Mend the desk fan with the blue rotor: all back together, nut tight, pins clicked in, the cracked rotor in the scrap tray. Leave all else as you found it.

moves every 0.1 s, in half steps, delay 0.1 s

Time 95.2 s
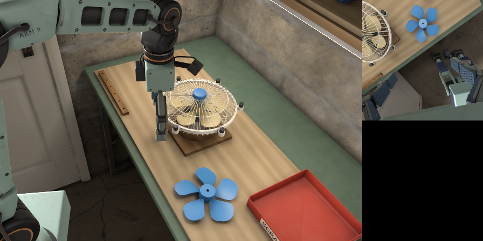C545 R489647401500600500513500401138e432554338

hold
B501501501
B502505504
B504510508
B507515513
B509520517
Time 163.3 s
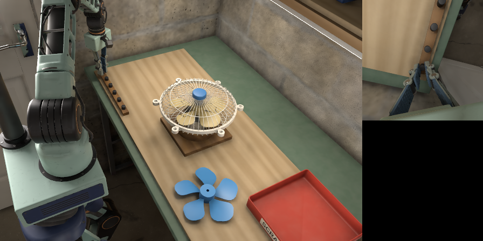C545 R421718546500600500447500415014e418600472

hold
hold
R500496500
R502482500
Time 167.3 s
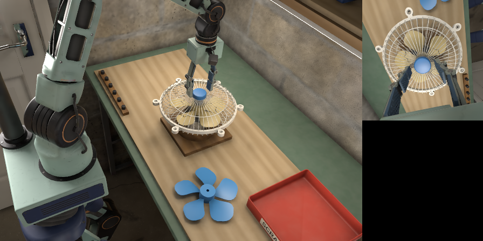C545 R520677468500600500412499453066e452564430

hold
hold
R500500500502500500460
R500500500500500500460
R500500500500500500460
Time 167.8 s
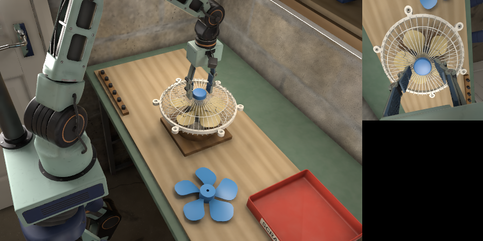C545 R520678468500600500412500453066e453565431

R500500500500500500460
R500500500500500500460
R500500500500500500490
R500500500500500500490
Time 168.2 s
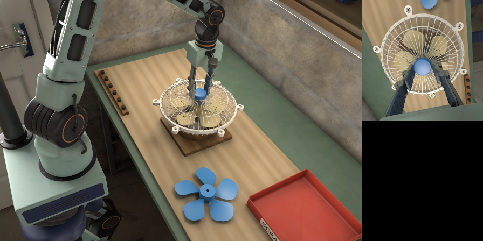C545 R520678468500600500412500453046e453565431

R500500500500500500490
hold
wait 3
R500482500
R500462500
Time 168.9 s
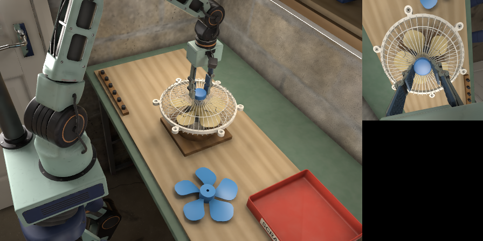C545 R520678468500600500412500453046e453565431

R498444502
R494438512
R480450540
R467472570
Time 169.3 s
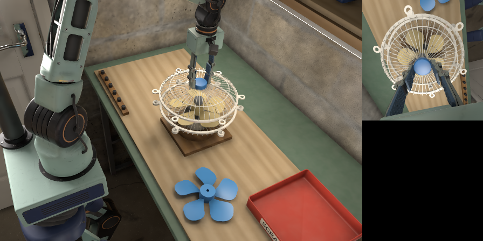C545 R519666470500600500412500453046e450562427

R459490590
R457498594
R455500594
R455502596
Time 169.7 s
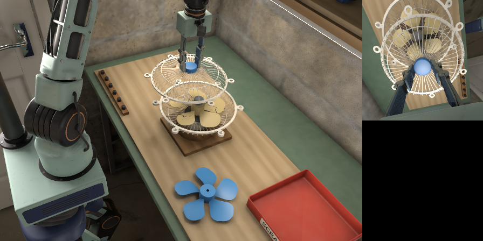C545 R510664489500600499412500453046e448565434

R453504596
R453506596
R455506594
R457508594
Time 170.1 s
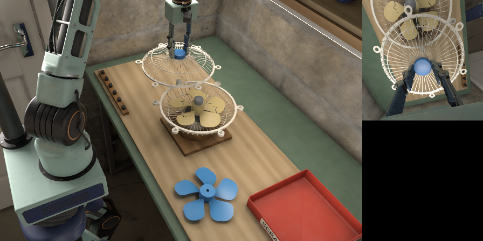C545 R501665510500600499412500453046e447571444

R455512594
R455518594
R457524594
R459534588
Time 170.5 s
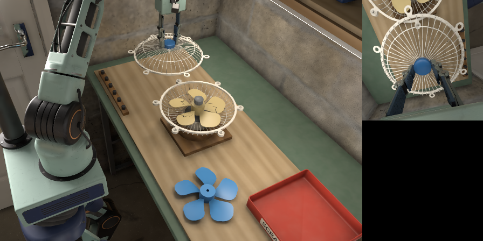C545 R492669531500600499412500453046e446581456

R467552572
R476572550
R488588526
R496598510
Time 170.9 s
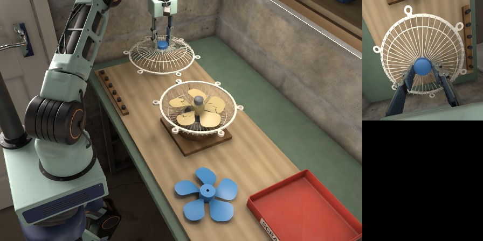C545 R485682545500600500412500453046e446595467

R500602500
R502600498
R502580498
R502560498
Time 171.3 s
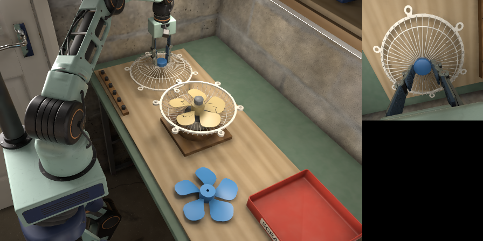C545 R485703546500600500412500453046e447603471

R500534500
R500520500
hold
hold
